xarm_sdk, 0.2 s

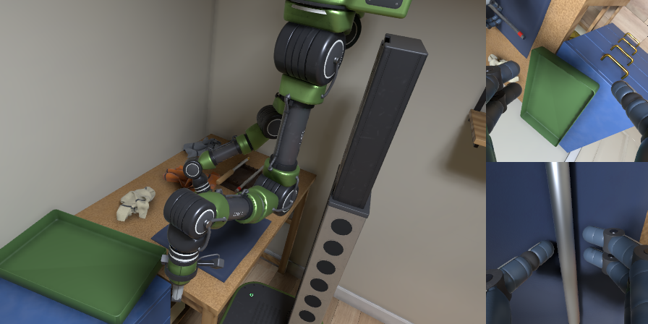R 401 40 20, 11 -2 -99, 99 -13 11, 28, tips 0 -22 145, 12 24 147, -12 24 147. L 217 504 303, 25 -44 -86, -29 81 -50, 89, tips 0 53 146, 12 -53 147, -12 -53 147. Base. Camera -34 956 939, 25 -81 -52, -92 -37 13
right.set_servo_cartesian([401.0, 39.6, 20.3, 173.8, 0.1, 82.3])
right.set_gripper_position(189)
right.move_thumb(0.0, -21.7, 144.8)
right.move_index(11.5, 23.5, 146.6)
right.move_middle(-11.5, 23.5, 146.6)
left.set_servo_cartesian([217.1, 504.1, 302.7, -149.7, 4.4, -157.6])
left.set_gripper_position(601)
left.move_thumb(0.0, 53.5, 146.0)
left.move_index(11.5, -52.8, 147.0)
left.move_middle(-11.5, -52.8, 147.0)
base.move(0.0, 0.0, 0.0)

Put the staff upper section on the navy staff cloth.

right.set_servo_cartesian([399.2, 39.2, 18.5, 173.9, 0.2, 82.3])
right.set_gripper_position(244)
right.move_thumb(0.0, -30.2, 146.8)
right.move_index(11.5, 23.1, 147.1)
right.move_middle(-11.5, 23.1, 147.1)
left.set_servo_cartesian([216.8, 504.1, 302.7, -149.8, 4.4, -157.6])
left.set_gripper_position(604)
left.move_thumb(0.0, 53.8, 146.0)
left.move_index(11.5, -53.2, 147.0)
left.move_middle(-11.5, -53.2, 147.0)
base.move(0.1, 0.1, 0.0)
